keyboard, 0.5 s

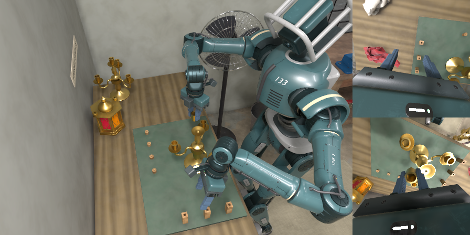R 49 800 791, -1 100 0, 71 0 -71, 26. L 56 807 435, -29 95 -15, -12 11 99, 66. Base. Camera 1081, -2 72 70, 100 3 0

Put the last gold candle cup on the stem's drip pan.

R> d10 r10 s43 q14 x10
